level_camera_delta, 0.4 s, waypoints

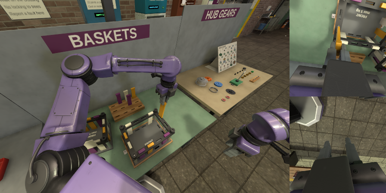R 369 457 136, 0 100 0, 66 0 75, 38. L 105 401 361, 0 100 0, -86 0 -51, 13. Base. Camera 1509, 0 71 71, 100 0 0

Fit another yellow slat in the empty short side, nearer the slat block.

R500500500 L499590501500500499487 B500500500
